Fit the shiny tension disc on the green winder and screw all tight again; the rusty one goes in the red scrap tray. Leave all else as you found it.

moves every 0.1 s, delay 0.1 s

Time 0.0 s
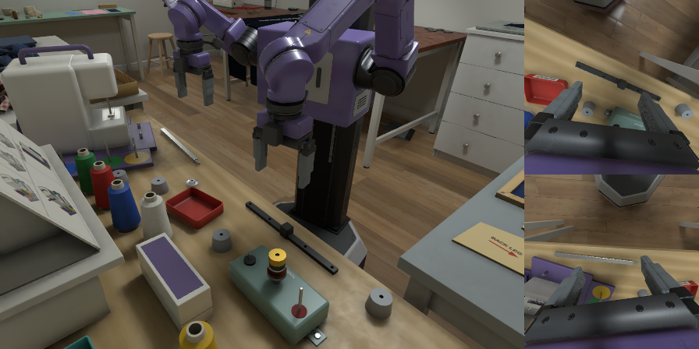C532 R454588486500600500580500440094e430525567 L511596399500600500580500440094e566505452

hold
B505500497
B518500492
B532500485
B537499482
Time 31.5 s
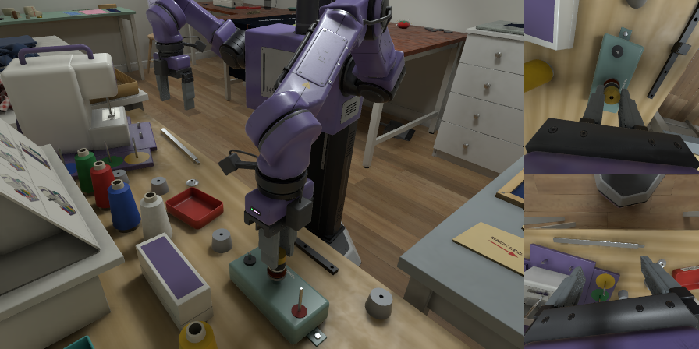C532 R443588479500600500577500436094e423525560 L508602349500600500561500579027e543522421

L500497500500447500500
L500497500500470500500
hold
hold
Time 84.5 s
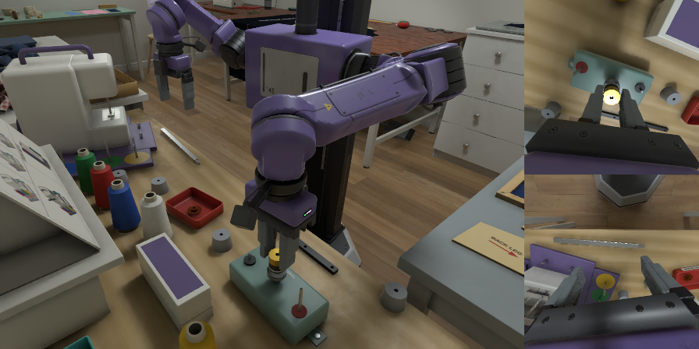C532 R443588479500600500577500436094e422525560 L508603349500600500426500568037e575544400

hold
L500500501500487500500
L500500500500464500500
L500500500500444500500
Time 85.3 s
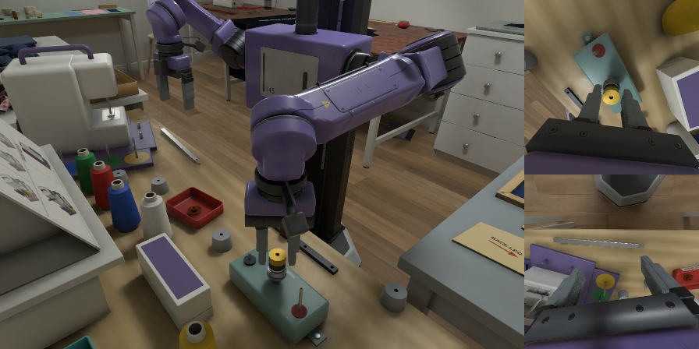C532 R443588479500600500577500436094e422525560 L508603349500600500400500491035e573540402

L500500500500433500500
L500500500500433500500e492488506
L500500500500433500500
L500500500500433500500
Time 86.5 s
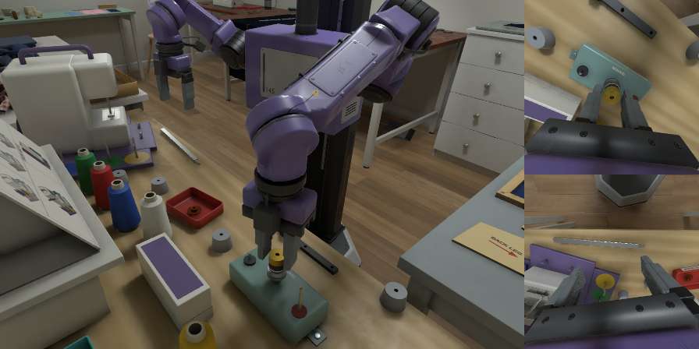C532 R443588479500600500577500436094e423525560 L508603349500600500592500460035e560526411

L501500500500433500500
L500500500500433500500
L500500501500433500500
L500500500500446500480
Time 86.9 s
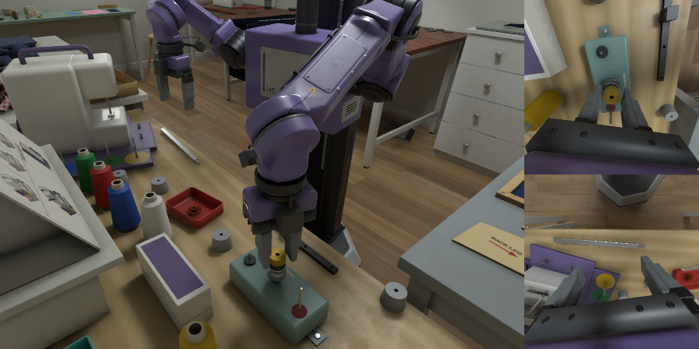C532 R443588479500600500577500436094e422525560 L508603349500600500589499545035e555524414

L500500500500469500500
hold
hold
L500500500499514500500
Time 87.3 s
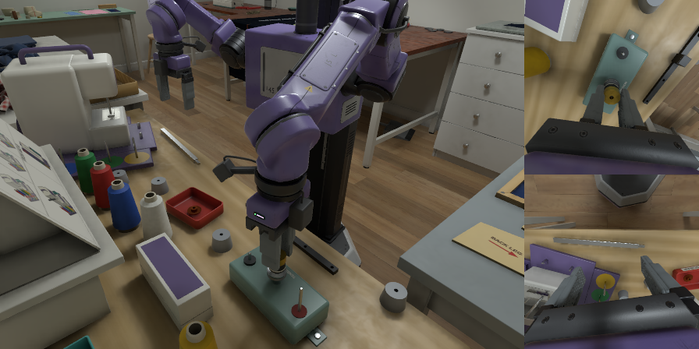C532 R443588479500600500577500436094e422525560 L508603349500600501557499582027e551523417

L500500500500537500500
L500500500500556500500e517504491
L500500500500564500500
L500500500500566500500
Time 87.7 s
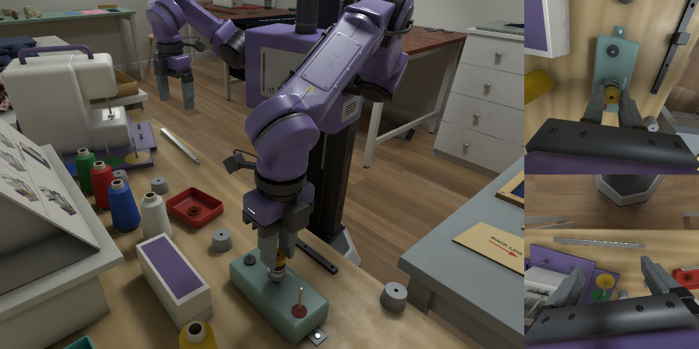C532 R443588479500600500577500436094e422525560 L508603349501600500584500554027e554523415

L500500500500566500500
L500500500501566500500
L500500500501566500500
L500500500501566500500e517512488
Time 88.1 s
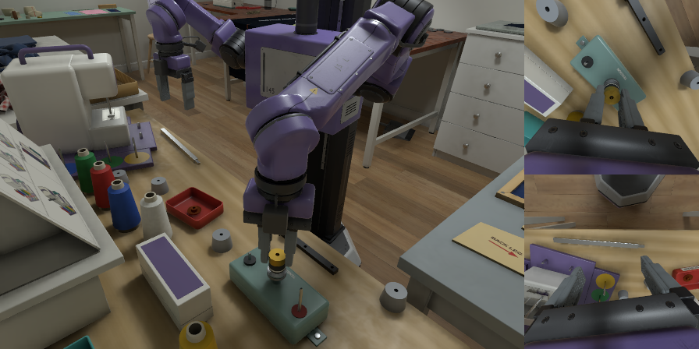C532 R443588479500600500577500436094e422525560 L508603349500600500596500471027e560526411

L500500500500566500500
L499500500500566500500
L499500500500566500500
L499500500500566500500
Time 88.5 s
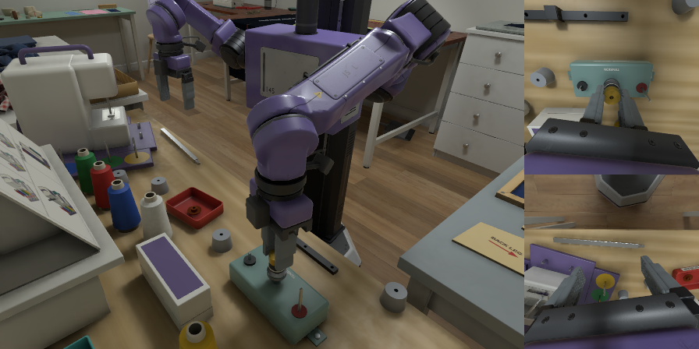C532 R443588479500600500577500436094e422525560 L508603349500600500540499408027e566530407

L499500500501566500500e512515491
L499500500501567500500
L499500500501566500500
L499500500501566500500
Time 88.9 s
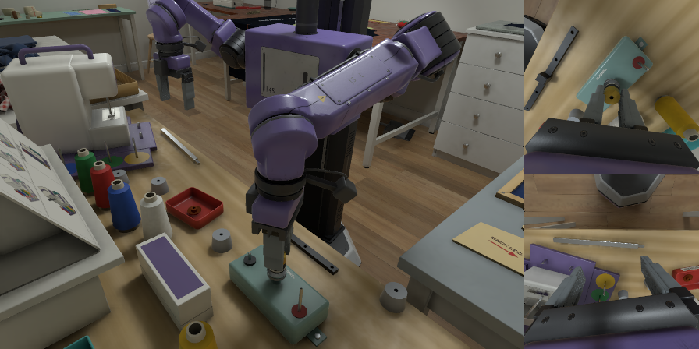C532 R443588479500600500577500436094e422525560 L508603349500600499455500410027e570534404

L499500500501566500500
L500500500500567500500e507515493
L500500500500566500500
L500500500500562500500
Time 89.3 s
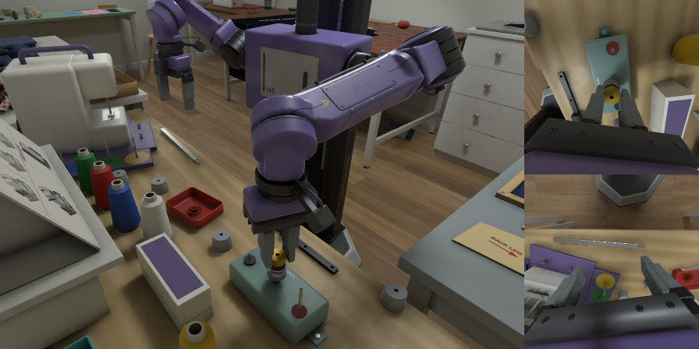C532 R443588479500600500577500436094e422525560 L508603349500600500403500476027e573539402

L499500500500556500500
L500500501500547500500
L500500501500539500500
L500500501500530500500
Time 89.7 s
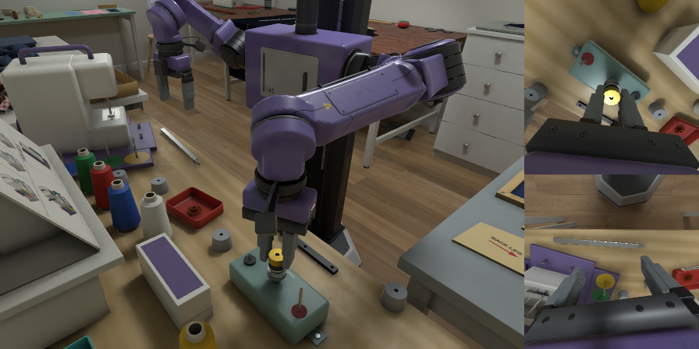C532 R443588479500600500577500436094e423525561 L508603349500600500411500546027e574543401

L500500500500517500500
hold
hold
hold
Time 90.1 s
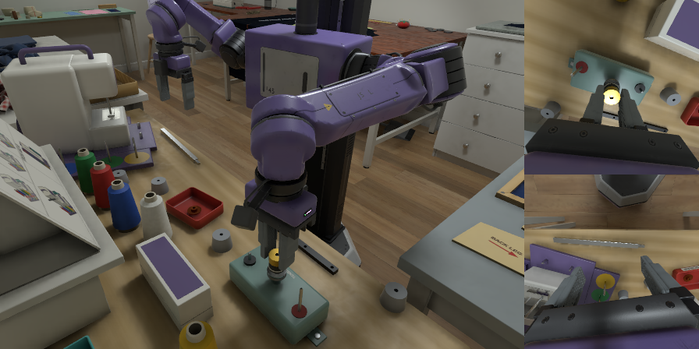C532 R443588479500600500577500436094e422525560 L508603349500600500426500567027e575544400

L500500500500501500510
L500500500500501500508
hold
hold
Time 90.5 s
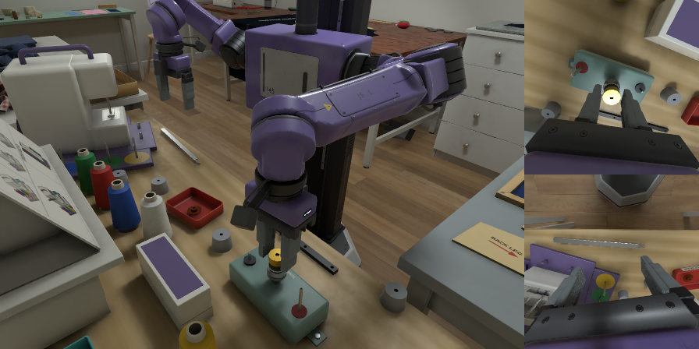C532 R443588479500600500577500436094e423525560 L508603349500600500426500568035e575544400

L500500500500490500500e500502499
L500500500500472500500
L500500500500457500500
L500500500500451500500
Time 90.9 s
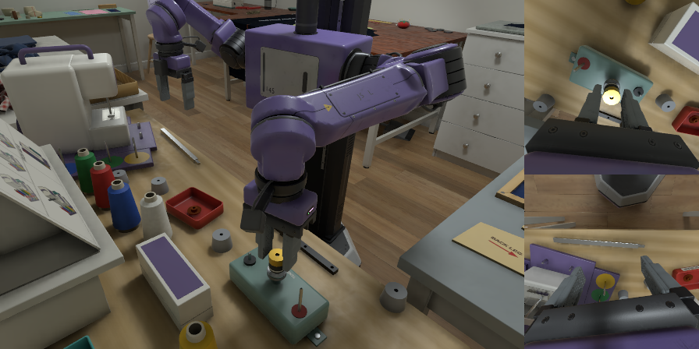C532 R443588479500600500577500436094e422525560 L508603349500600500414500550035e575544400

L500499501500450500500
L500499500500450500500
L500500500500460500480e497495502
L500500500500477500500
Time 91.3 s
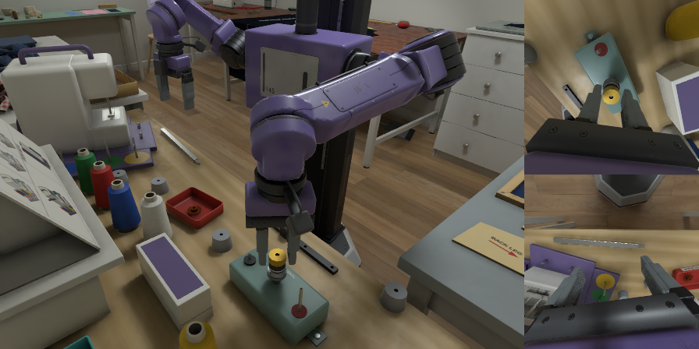C532 R443588479500600500577500436094e422525560 L508603349500600500401500488035e573540402

hold
hold
L500500500500506500500
L500500500500520500500
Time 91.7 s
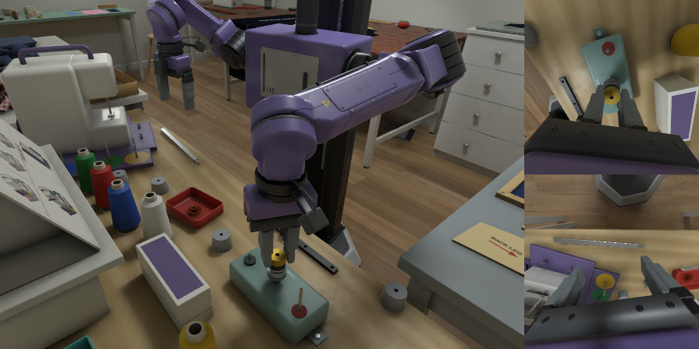C532 R443588479500600500577500436094e422525560 L508603349500600500403500476027e573540402

L500500500500532500500
L500500500500538500500
L500500500500541500500
L500500500500543500500
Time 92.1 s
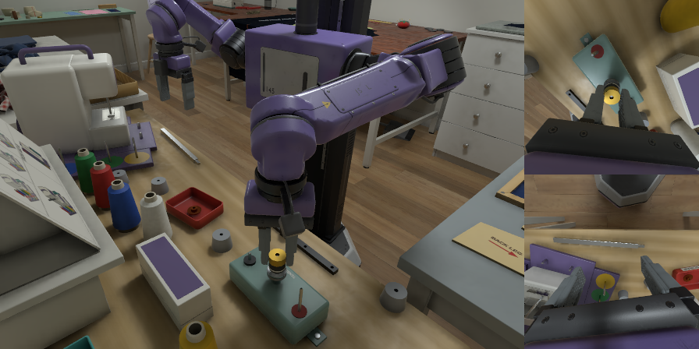C532 R443588479500600500577500436094e422525560 L508603349500600500401500514028e573541401

L500500500500542500500
L500500500500538500500
L500500500500530500500e503508497
L500500500500517500500
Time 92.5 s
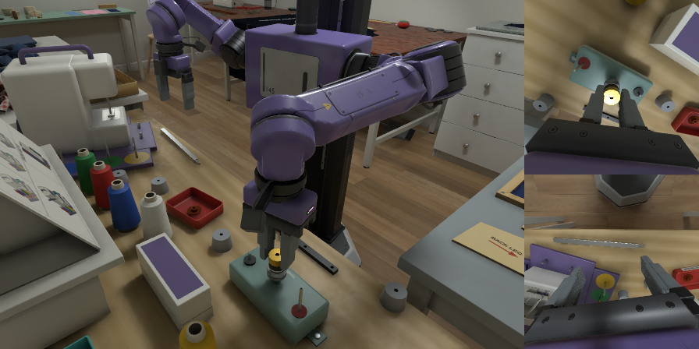C532 R443588479500600500577500436094e422525560 L508603349500600500420500560028e574543400

hold
hold
hold
L500500501500501500511
hold
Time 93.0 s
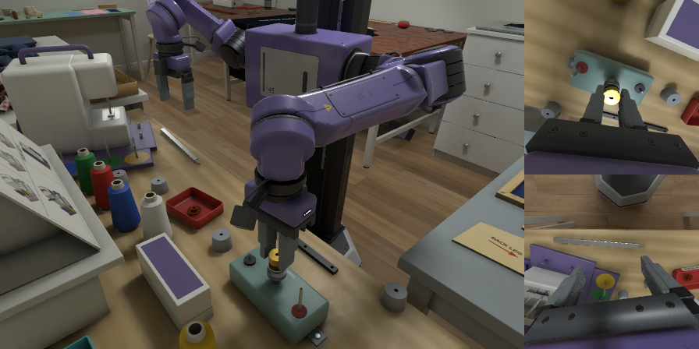C532 R443588479500600500577500436094e422525560 L508603349500600500426500567027e575545400

hold
L500500500
L500493500
L500481500
L500465500500500500540
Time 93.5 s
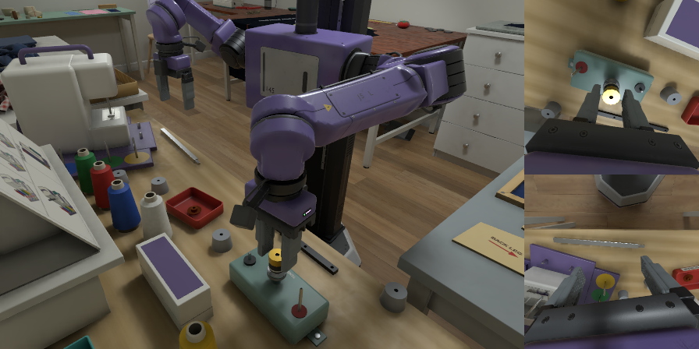C532 R443588479500600500577500436094e422525560 L508603349500600500427500568038e575545400

L500453500500500500540
L500451500500500500540
L500460500500500500517
L500475500
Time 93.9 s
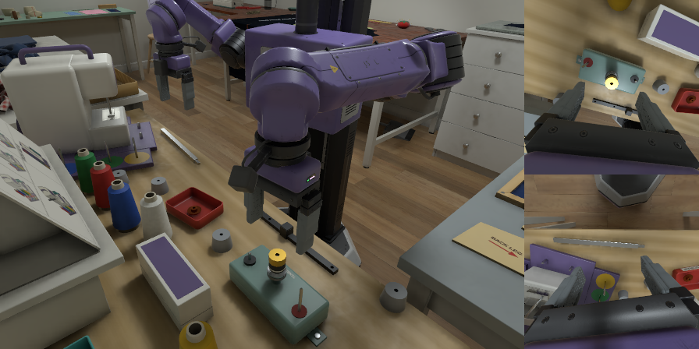C532 R443588479500600500577500436094e422525560 L508587349500600500427500568086e573539402

L500489500
hold
hold
L500500500
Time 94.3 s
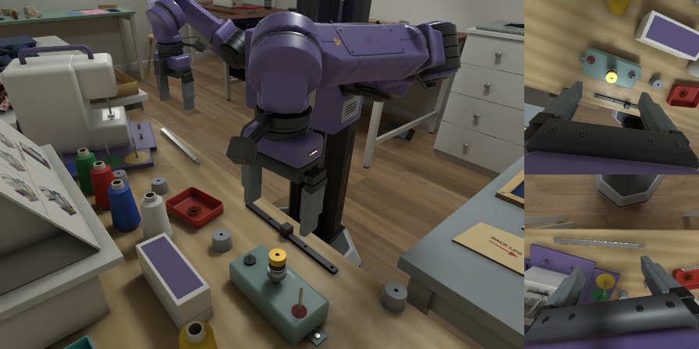C532 R443588479500600500577500436094e422525560 L508581349500600500427500568094e571536403

hold
hold
hold
hold
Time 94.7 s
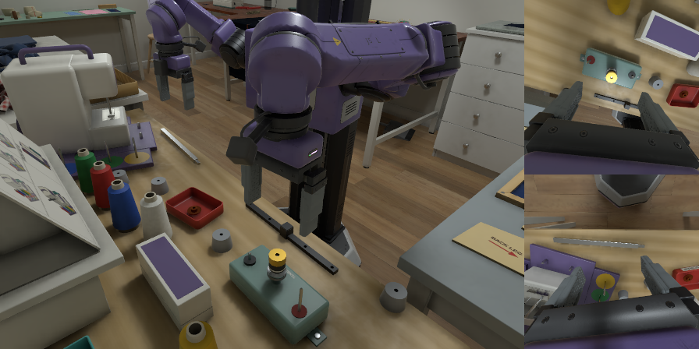C532 R443588479500600500577500436094e422525560 L508581349500600500427500568094e571536403

hold
hold
hold
hold
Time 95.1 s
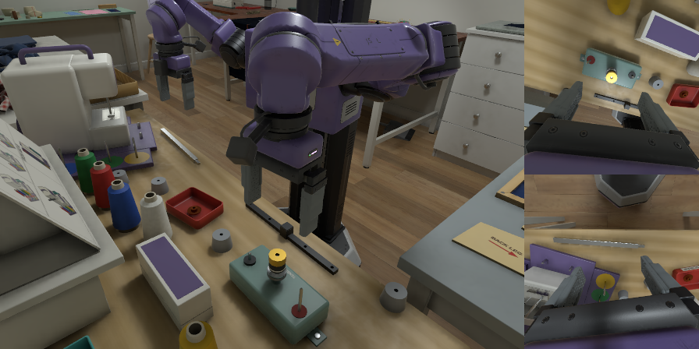C532 R443588479500600500577500436094e422525560 L508581349500600500427500568094e571536403

done
